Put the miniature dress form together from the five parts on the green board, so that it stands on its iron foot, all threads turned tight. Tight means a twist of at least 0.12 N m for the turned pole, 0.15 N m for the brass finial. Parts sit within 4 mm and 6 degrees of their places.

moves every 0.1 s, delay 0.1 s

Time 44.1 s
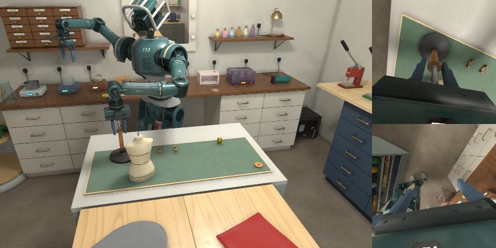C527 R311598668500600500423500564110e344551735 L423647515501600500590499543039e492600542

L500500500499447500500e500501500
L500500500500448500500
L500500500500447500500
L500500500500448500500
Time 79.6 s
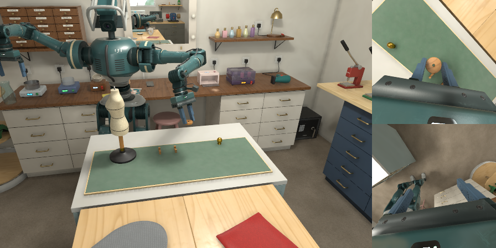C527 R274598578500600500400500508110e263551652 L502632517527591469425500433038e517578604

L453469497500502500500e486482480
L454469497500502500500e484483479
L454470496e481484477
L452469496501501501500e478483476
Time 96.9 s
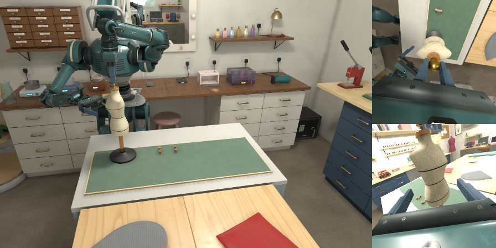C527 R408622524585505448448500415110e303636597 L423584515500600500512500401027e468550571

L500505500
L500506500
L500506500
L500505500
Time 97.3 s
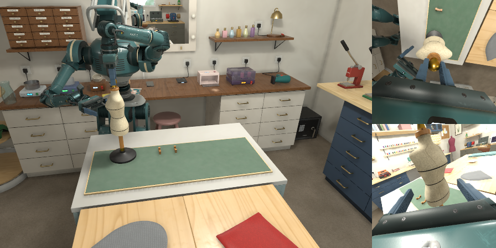C527 R408622524585505448448500415110e303636597 L423587515500600500512500401027e469551571

L500500500
hold
hold
hold
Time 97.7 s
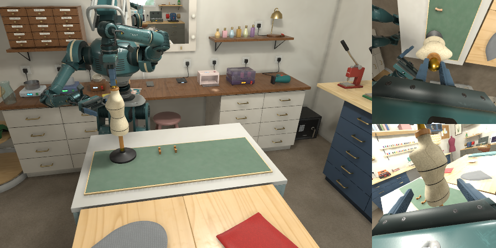C527 R408622524585505448448500415110e303636597 L423587515500600500512500401027e469551571

hold
hold
R504501497
R510502493500500500494
R518502488
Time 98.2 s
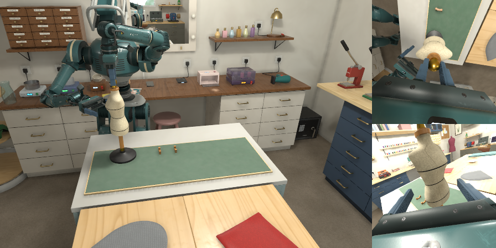C527 R409622523585505448448500415110e304636596 L423587515500600500512500401027e469551571

R523503484500500500494
R526503483500500500494
R526503483
R523502486500500500494
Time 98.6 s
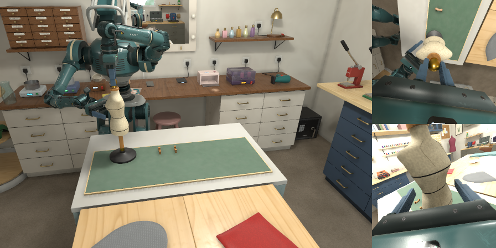C527 R419623517585505448448500415098e313634591 L423587515500600500512500401027e469551571

R518501489
R511501493500500500496
R506500496
R503500498
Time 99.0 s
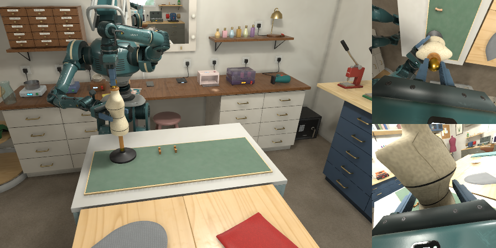C527 R426624512585505448448500415088e320631586 L423587515500600500512500401027e469551571

hold
hold
R499500500500500500494
hold
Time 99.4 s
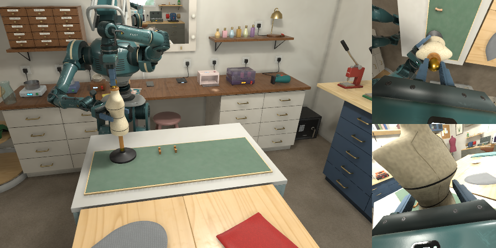C527 R427624512585505448448500415084e321631586 L423587515500600500512500401027e469551571

R500500500500500501494
hold
R500500500500500500494
hold
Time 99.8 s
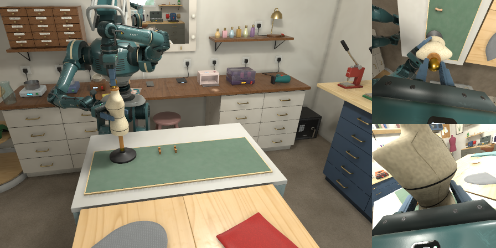C527 R427624512585506448448500415073e321631586 L423587515500600500512500401027e469551571

R500500500500500500494
hold
R500500500500500500494
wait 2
L500500500500522500490
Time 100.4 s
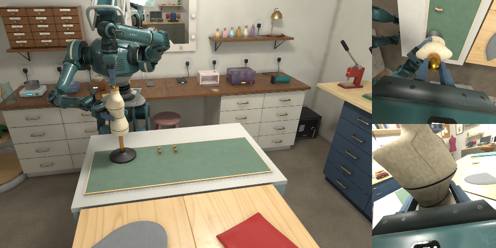C527 R427624512585505448448500415073e321631586 L423587515500600500512500401027e469551571

L500500500500544500500
L500500500499553500500
L500500500499553500500e502503499
L500500500499554500500
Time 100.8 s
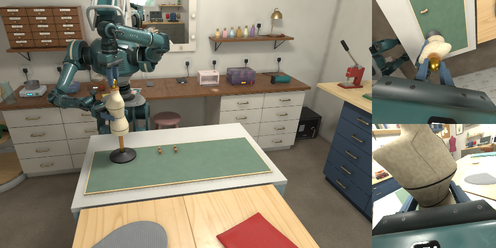C527 R427624512585505448448499415073e321631586 L423587515501600500454500411027e469553570

L500500500499554500500
L500500500499553501500e500502498
L500500500499553501500
L499500500499554500500
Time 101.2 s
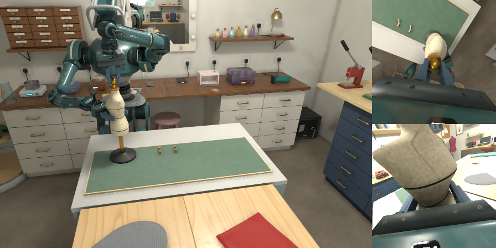C527 R427624512585505448448499415073e321631586 L423587515501600500408501461027e470555569

L499500500500554500500
L499500500500554500500e500503499
L500500500500553501500
L500500500500554501500e501498501
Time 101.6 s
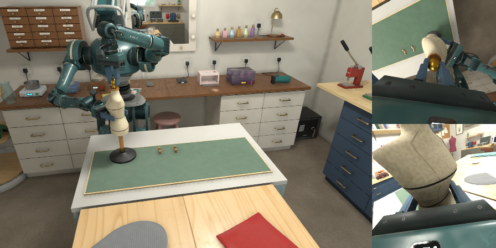C527 R427624512585505448448499415073e321631586 L423587515501600500412501548027e469556569

L500500500500554501500e501495503
L500500500499554500500
L500500500499554500500
L500500500500554500500e500503499
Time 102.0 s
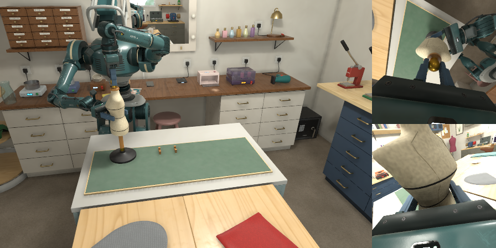C527 R427624512585505448448499415073e321631586 L423587515500600500463500593027e470556569

L500500500500553500500
L499500500499553500500e500496501
L500500500499554500500
L500500500499554500500e501498501
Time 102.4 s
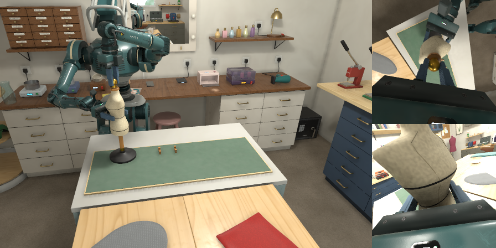C527 R427624512585505448448500415072e321631586 L423587515500600500549500587027e469556569

L500500500499554500500
L500500500499554501500
L500500500499554501500e501503498
L500500499499554500500
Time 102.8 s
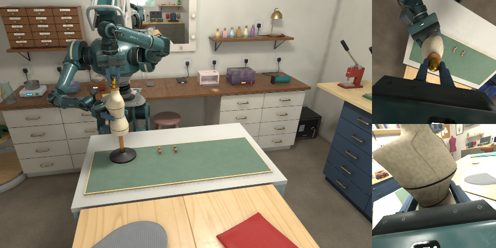C527 R427624512585505448448499415072e321631586 L423587515500600500596500526027e470557568

L499500500499551500500
L499500500500532501500
L500500500500512501500
hold
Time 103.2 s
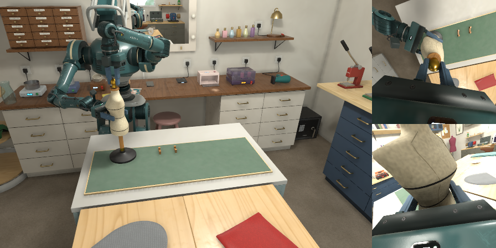C527 R427624512585505448448500415072e321631586 L423587515500600500595500469027e470558568

hold
L499500500500500500510
L499500500500500500508
hold
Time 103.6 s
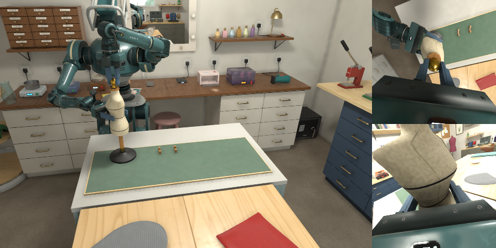C527 R427624512585505448448500415072e321631586 L423587515500600500595499468027e469558568

hold
L501501500500496500500
L500501500501477500500e500494503
L500500500501456500500e500487505
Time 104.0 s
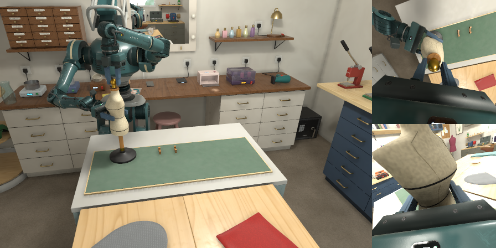C527 R427624512585505448448500415072e321631586 L423587515500600500597500474035e470558568

L500499500500446500500
L500500500500444500500e501493504
L500501500501444501500
L500499500500444500500
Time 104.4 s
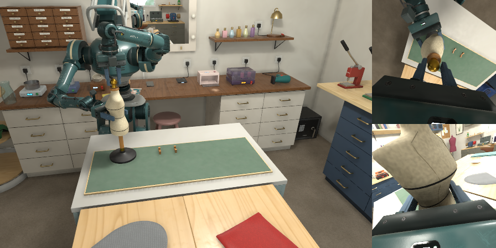C527 R427624512585505448448500415072e321631586 L423587515500600500587500550035e470554569

L500500500501444500500e499495502
L500500500501444500500
L500500500500443500500
L500500500500443500500e500494503
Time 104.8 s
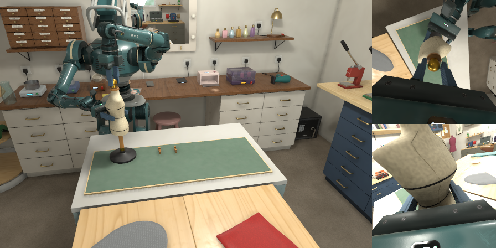C527 R427624512585505448448500415072e321631586 L423587515500600500522500598035e469553570

L500500500501444500500
L500500500501444500500
L500500500501445500500e499493503
L500500500500444500500
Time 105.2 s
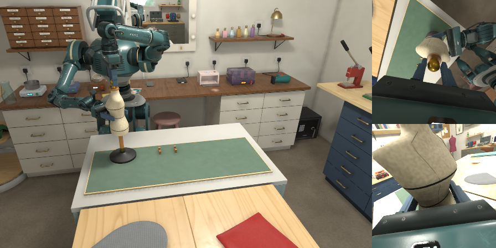C527 R427624512585505448448500415072e321631586 L423587515500600500452500588035e469551571

L500499500500443500500
L500500500501443500500e498494503
L500500500501445500500
L500500500500444500500
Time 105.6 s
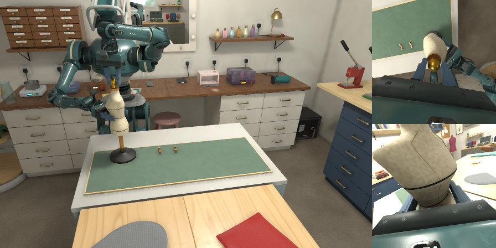C527 R427624512585506448448500415072e321631586 L423587515500600500401500513035e469548572

L500500500500444500500e499493504
L500500500500444500500
L500500500501444500500
L500500500501444501500
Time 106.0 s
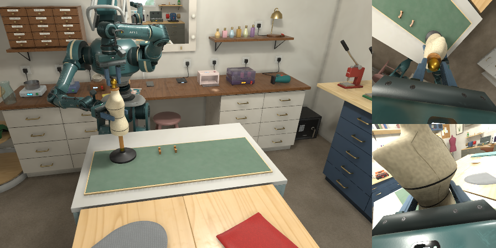C527 R427624512585505448448500415072e321631586 L423587515501600500424500435035e468545574

L500500500500444500500
L500500500500444500500e497492504
L500500500500444500500
L500499500500448500500
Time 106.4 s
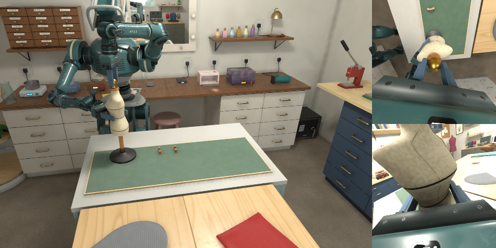C527 R427624512585505448448500415072e321631586 L423587515500600500496500400035e467543575

L500500500500467500500
hold
L500500500500498500500
L500500500500500500465
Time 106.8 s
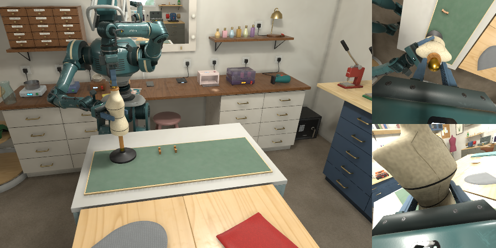C527 R427624512585505448448500415072e321631586 L423587515500600500535500406035e466541576

hold
hold
hold
L500500500500504500500
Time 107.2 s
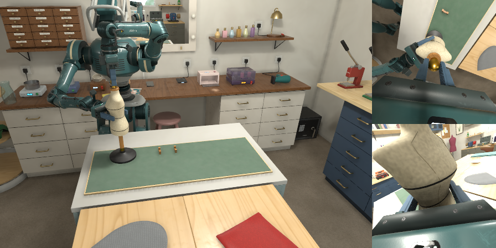C527 R427624512585505448448500415072e321631586 L423587515500600500535500406027e466541576

L500500500500523500500e500501499
L500500500500544500500
L500500500500554500500
L501500500500556500500e503507497
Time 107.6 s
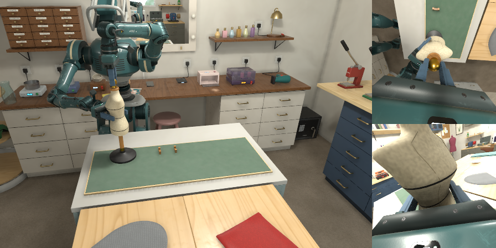C527 R427624512585505448448500415072e321631586 L423587515500600500492500400027e467542575

L501500500500556500500
L500500500499557500500
L500500500499557500500e503506497
L500500500499557500500
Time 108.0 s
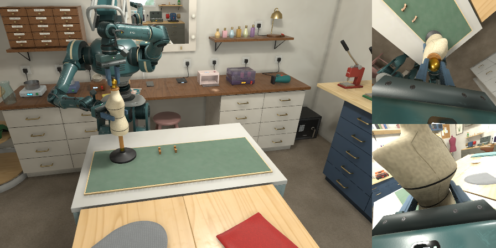C527 R427624512585505448448500415072e321631586 L423587515500600500421500439027e468546573

L500501500500557500500e502505498
L500501499500556500500
L499501500499556501500
L500501500499556501500e503505498
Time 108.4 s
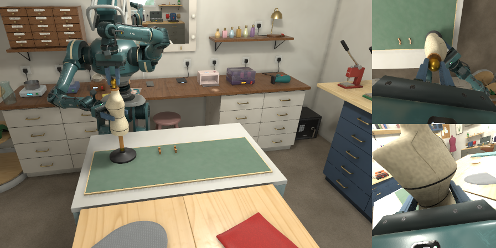C527 R427624512585505448448500415072e321631586 L423587515501600500402501518027e469548572

L500500500500557500500
L500501500500557500500
L499501500500557500500e501505498
L500500500500557500500
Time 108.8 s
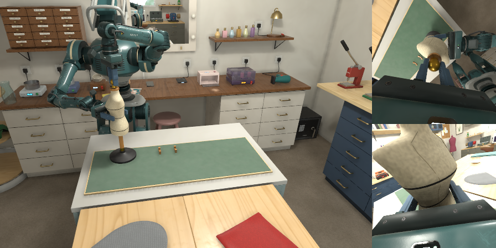C527 R427624512585505448448500415072e321631586 L423587515500600500447500585027e469551571

L500501500500556500500
L500501500500556501500e501505498
L500501500500557501500
L500501500499557500500
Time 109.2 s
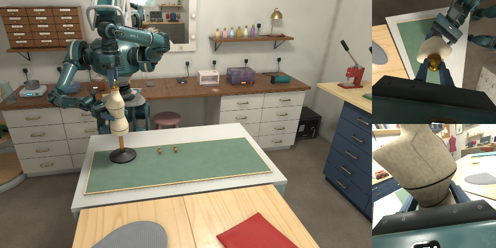C527 R427624512585505448448500415072e321631586 L423587515500600500528500596027e470553570

L500501500499556500500e501504498
L500501500499557500500
L500501499499556500500
L500501499500557500500e500503499
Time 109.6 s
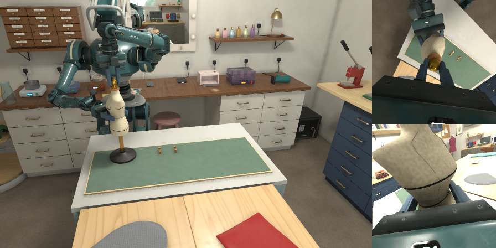C527 R427624512585505448448499415072e321631586 L423587515500600500590500544027e470555569

L500501499500557500500
L499501500499553501500
L500501500499534501500
hold
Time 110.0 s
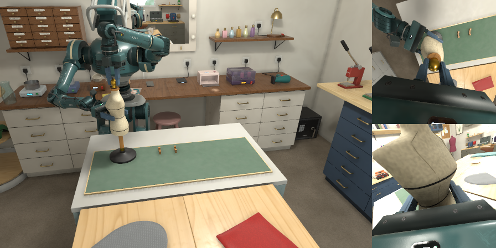C527 R427624512585505448448500415072e321631586 L423587515501600500597499474027e470557568

hold
hold
L499501500500500500510
L499501500500500500508
hold
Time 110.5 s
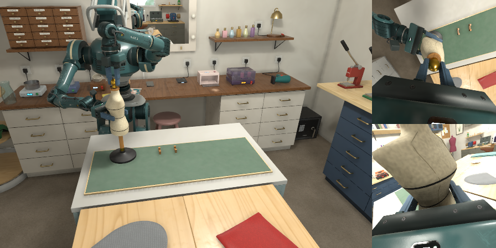C527 R427624512585505448448500415072e321631586 L423587515500600500593499464030e470557568

hold
L500499500500488501500e500496501
L500499500501468500500
L500499500501453500500
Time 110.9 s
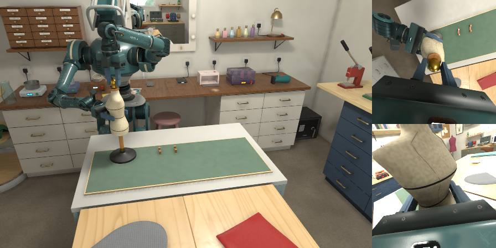C527 R427624512585505448448500415072e321631586 L423587515500600500596500471035e470557569

L500500500500448500500e501496502
L500500500500448500500
L500500500500448500500
L500501500501448500500e500495502
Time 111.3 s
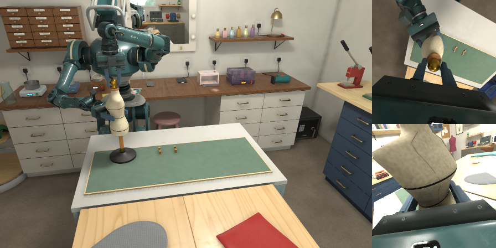C527 R427624512585505448448500415072e321631586 L423587515500600500591500542035e470555569

L500500500501447500500
L500499500500447500500
L500500500500448500500e500495503
L500500500501448500500
